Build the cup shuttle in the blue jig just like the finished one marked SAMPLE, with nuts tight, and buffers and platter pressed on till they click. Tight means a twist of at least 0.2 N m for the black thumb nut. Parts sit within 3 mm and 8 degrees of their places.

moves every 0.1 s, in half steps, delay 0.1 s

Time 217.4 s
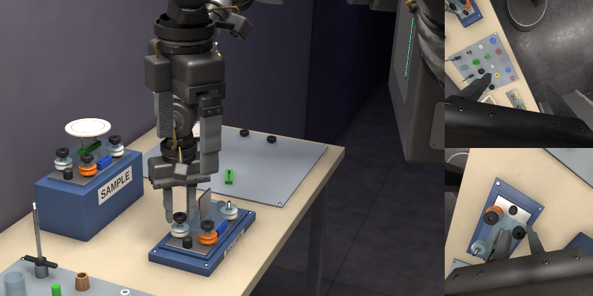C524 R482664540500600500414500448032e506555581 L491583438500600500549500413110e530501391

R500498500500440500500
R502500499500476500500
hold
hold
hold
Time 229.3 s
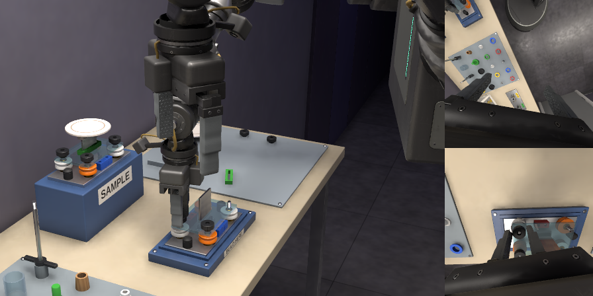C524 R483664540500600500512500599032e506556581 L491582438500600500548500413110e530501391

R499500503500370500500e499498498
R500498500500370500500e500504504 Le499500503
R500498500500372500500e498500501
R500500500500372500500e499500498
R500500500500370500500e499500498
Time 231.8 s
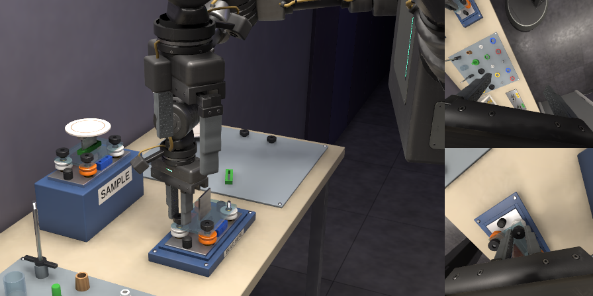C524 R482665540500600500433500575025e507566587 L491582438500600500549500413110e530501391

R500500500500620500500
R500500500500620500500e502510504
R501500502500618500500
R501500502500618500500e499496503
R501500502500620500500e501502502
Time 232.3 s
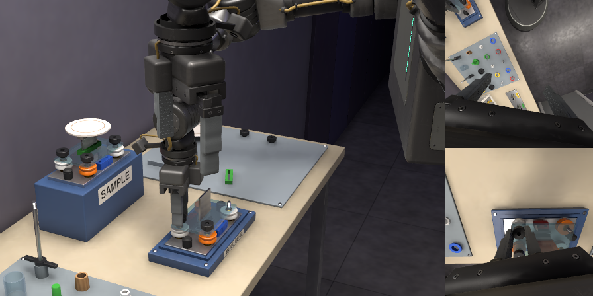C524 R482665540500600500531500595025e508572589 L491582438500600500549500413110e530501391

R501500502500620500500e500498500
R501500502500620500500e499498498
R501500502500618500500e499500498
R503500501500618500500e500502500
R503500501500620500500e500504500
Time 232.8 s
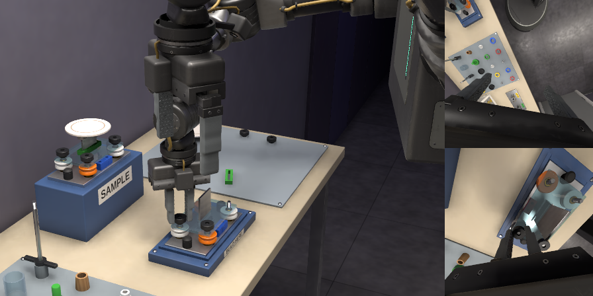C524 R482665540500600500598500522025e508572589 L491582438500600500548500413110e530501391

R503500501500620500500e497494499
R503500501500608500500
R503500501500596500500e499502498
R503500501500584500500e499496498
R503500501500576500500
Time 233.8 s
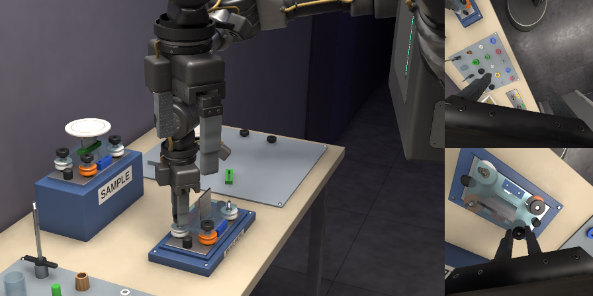C524 R483665540500600500534500406025e508572589 L491582438500600500548500413110e530501391

hold
R499500498500514500500
R499500498500528500500
R500500500500536500500e500504500
R502500499500536500500
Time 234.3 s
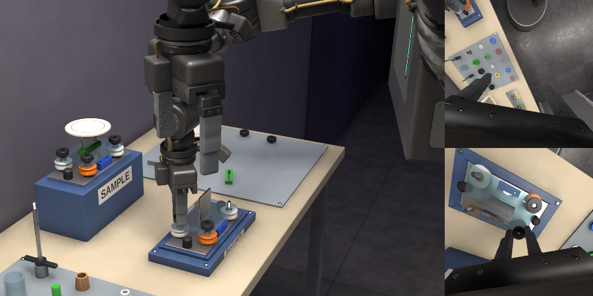C524 R482665540500600500520500402024e508573589 L491582439500600500548500413110e530501391

R502500499500524500500
R502500499500512500500
hold
hold
R500500500500502500510
R500500500500502500508
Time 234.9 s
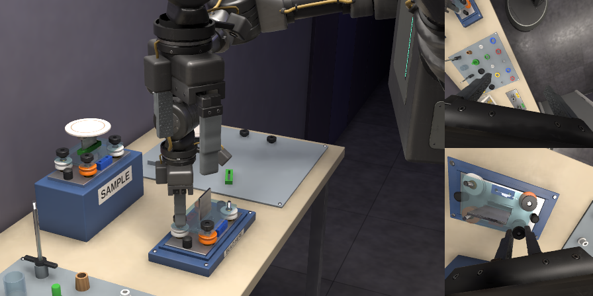C524 R482665540500600500510500400024e508573589 L491582438500600500549500413110e530501391

hold
hold
R500498500
R500484500
R501464502e494462505
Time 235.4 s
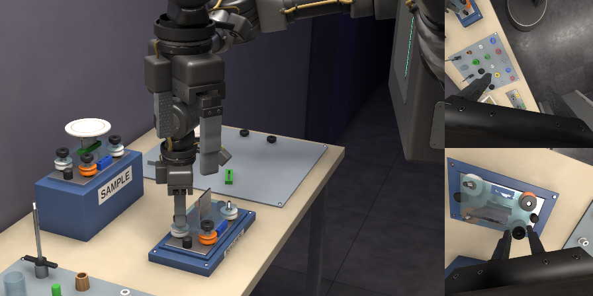C524 R483665540500600500509500400032e508573589 L491582438500600500549500413110e530501391

R506436513e494438520
R513420529500498500509e498422538
R526436558499488498500e509436568
R538470588499476498500
R545498605499460498500
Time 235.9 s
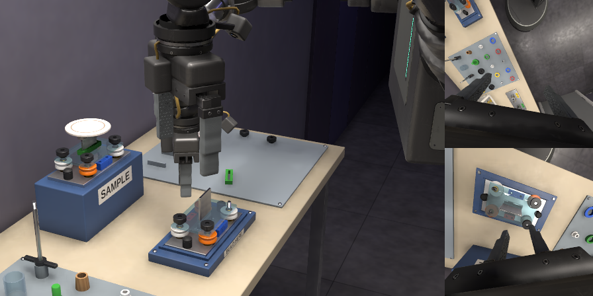C524 R486650548500600500514500401041e508560597 L491583438500600501549500413110e530501391

R545512609500448500500
R546520607500442500500
R546520607500440500500e544494594
R545520605502440499500
R545518605502440499500
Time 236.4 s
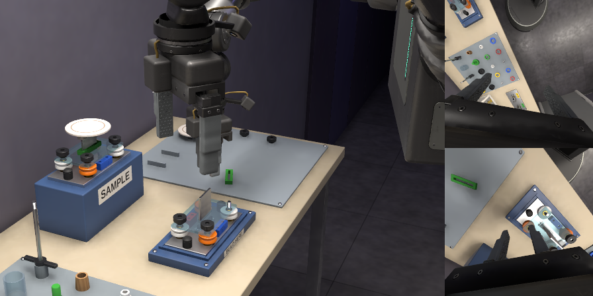C524 R497653575499600500557500418041e517558623 L491582439500600500548500413110e530501391

R548520606500440500500
R547520608500438500500
R546522607500438500500e569496576
R546520607500440500500
R545520605500440500500
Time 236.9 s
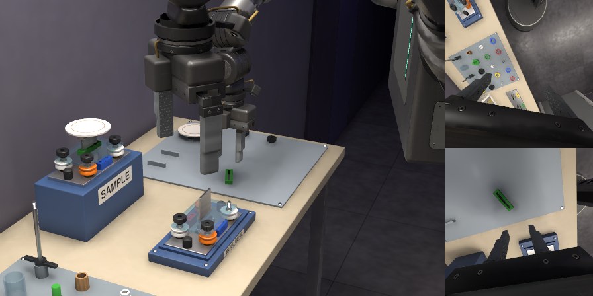C524 R508659602500600500591500458041e533558644 L491582439500600500548500413110e530501391

R544518603500440500500
R545520605502440499500
R546520607500440500500e590514554
R546520607500438500500
R546520607500438500500
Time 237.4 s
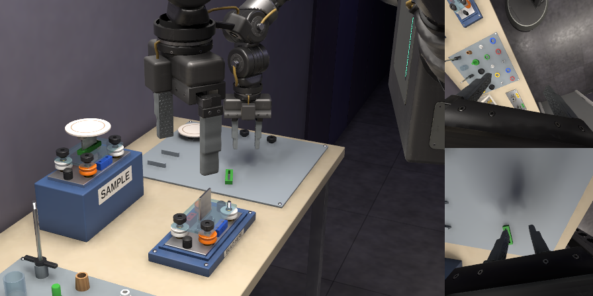C524 R519664628500600499600500509041e554559661 L491582438500600500549500413110e530501391

R545518605501440502500
R545520605501440502500e576510527
R545520605501440502500e572508523
R544520603502444499500e562510516
R542518598502458499500e556510512
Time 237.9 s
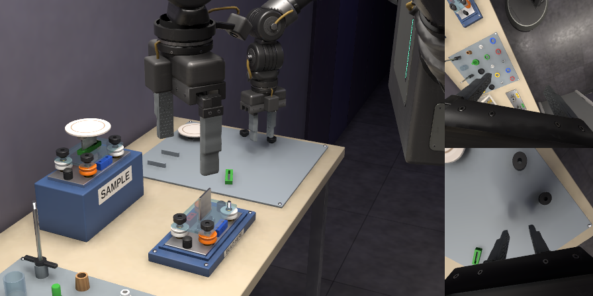C524 R530669655500600499582500558041e574561669 L491582438500600500549500413110e530502391

R538520588500470500500e545510508
R527518565
R517514538501494502500
R507508515
R502502504502500499500
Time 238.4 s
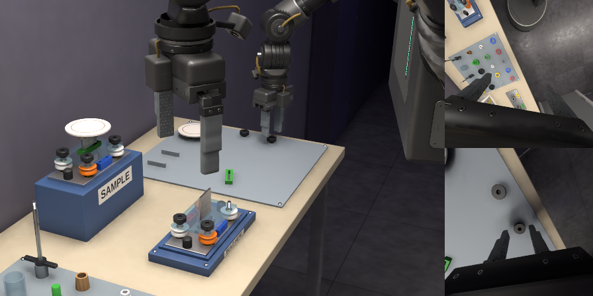C524 R537673672500600500570501572041e584563671 L491582439500600500548500413110e530501391

hold
hold
hold
R500508500
R499516498
R499522498
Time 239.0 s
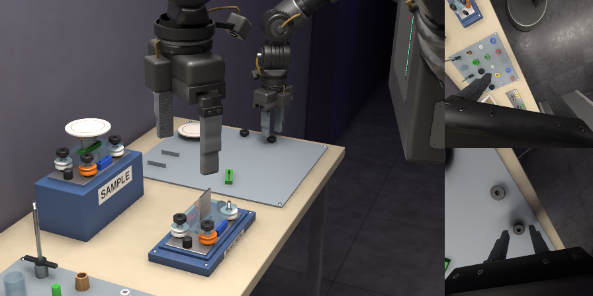C524 R537674672500600500570500571041e583563671 L491582438500600500548500413110e530501391

R499520498
R502514499
R500508500
hold
R500502500
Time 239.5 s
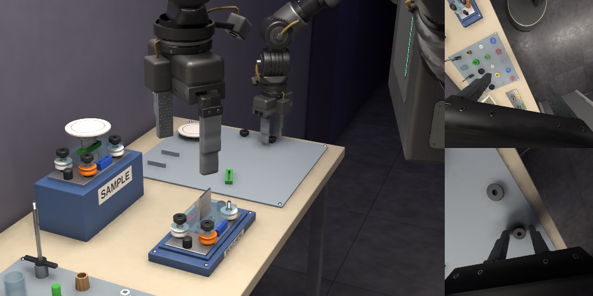C524 R537678672500600500570500571041e581565671 L491582438500600500548500413110e530501391

hold
R500500500500500500474
hold
R502500499
hold
hold
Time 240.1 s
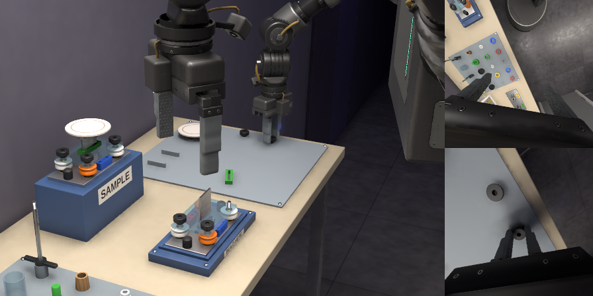C524 R537678672500600500570500571024e581565671 L491582438500600500548500413110e530501391

hold
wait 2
R497488493
R494476481500496500500
R486470449500480500500
R477474420500462500500
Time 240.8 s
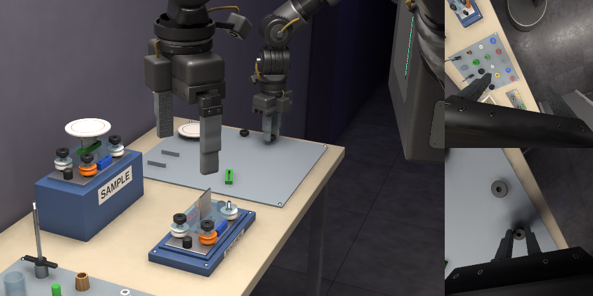C524 R536675669500600500568500573024e582564671 L491582439500600500548500413110e530501391

R475480410500444500500
R477484418500434500500
R478488422498428501500
R480490426499428498500e456492489
R480490426499428498500e447494484
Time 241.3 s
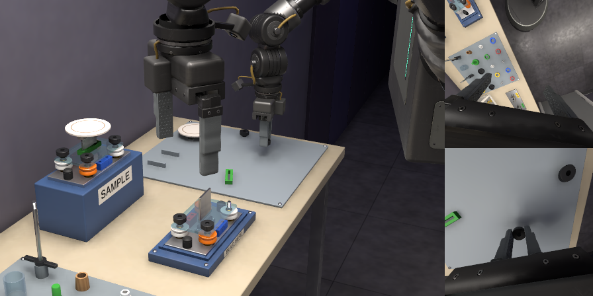C524 R531671648500600500522500597024e575563669 L491582438500600500549500413110e530501391

R480488426500428500500e449494484
R479488424498428501500e447494480
R480490426500428500500
R481490428500428500500
R481490428500428500500
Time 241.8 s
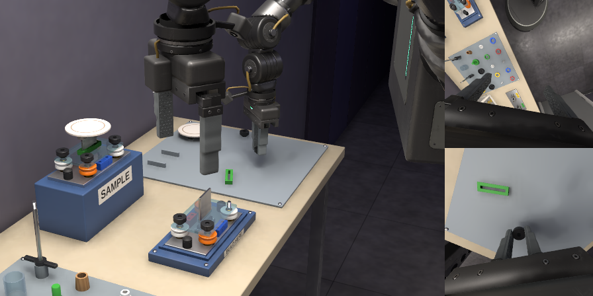C524 R525668628500600500454500589024e559562663 L491582438500600500549500413110e530501391

R480490426498428501500
R479490424499430498500
R480488426500428500500e433490458
R480488426500428500500
R480488426500428500500
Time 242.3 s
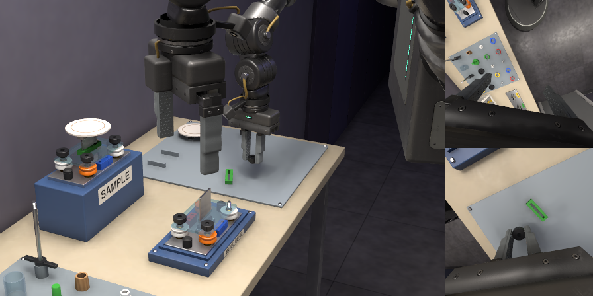C524 R521666611500600500413500550024e547561656 L491582439500600500549500413110e530501391

R480490426500430500500
R480490426498428501500
R480490426500428500500
R480488426500428500500
R480488426500428500500e445488435
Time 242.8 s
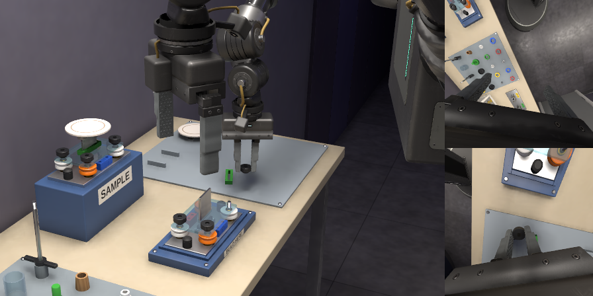C524 R516663592500600500401500489024e531560643 L491582439500600500548500413110e530501391

R480490426500428500500e448488433
R480490426500428500500e452490432
R480490426500428500500e454486426
R479488424500430500500e458490427
R477488418500440500500e460490421
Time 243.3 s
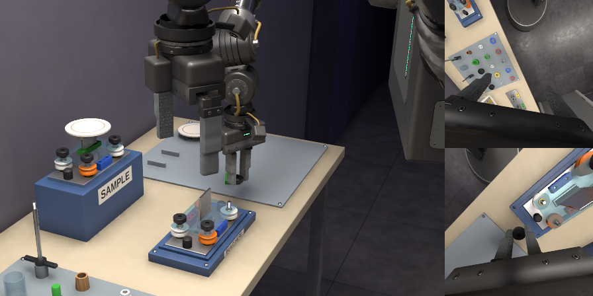C524 R511660573500600500426500432024e519557625 L491582438500600500549500413110e530501391

R478490416500450500500e462492421
R483496433500470500500
R489502457498486501500
R496508482
R500508496
